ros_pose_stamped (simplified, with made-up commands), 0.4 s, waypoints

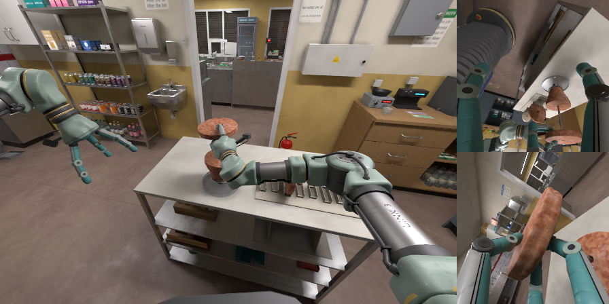R 706 9 326, 98 21 2, 3 -1 -100, 15, tips 0 -25 145, 8 9 141, -1 9 142. L 545 352 332, -1 -38 -93, 76 59 -25, 142, tips 0 82 147, 71 -41 147, -71 -41 147. Base. Camera 117 -2 650, 82 -4 -57, -5 -100 0
right_pose: {position: {x: 0.7062, y: 0.0086, z: 0.3263}, orientation: {x: -0.546, y: 0.435, z: -0.452, w: 0.555}}
right_gripper: {position: 0.0146}
right_thumb: {thumb_x: 0.0000, thumb_y: -0.0250, thumb_z: 0.1450}
right_index: {index_x: 0.0082, index_y: 0.0087, index_z: 0.1413}
right_middle: {middle_x: -0.0011, middle_y: 0.0088, middle_z: 0.1425}
left_pose: {position: {x: 0.5454, y: 0.3516, z: 0.3319}, orientation: {x: 0.415, y: 0.890, z: -0.175, w: 0.077}}
left_gripper: {position: 0.1421}
left_thumb: {thumb_x: 0.0000, thumb_y: 0.0820, thumb_z: 0.1466}
left_index: {index_x: 0.0711, index_y: -0.0410, index_z: 0.1465}
left_middle: {middle_x: -0.0711, middle_y: -0.0410, middle_z: 0.1465}
base: {forward: 0.0000, left: 0.0000, turn_left: 0.000}

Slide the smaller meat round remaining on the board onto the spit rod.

right_pose: {position: {x: 0.7109, y: 0.0017, z: 0.2660}, orientation: {x: -0.528, y: 0.461, z: -0.431, w: 0.568}}
right_gripper: {position: 0.0208}
right_thumb: {thumb_x: 0.0000, thumb_y: 0.0065, thumb_z: 0.1271}
right_index: {index_x: -0.0175, index_y: -0.0105, index_z: 0.1178}
right_middle: {middle_x: 0.0250, middle_y: -0.0138, middle_z: 0.1124}
left_pose: {position: {x: 0.5450, y: 0.3515, z: 0.3322}, orientation: {x: 0.415, y: 0.890, z: -0.175, w: 0.077}}
base: {forward: 0.0000, left: -0.0001, turn_left: 0.000}
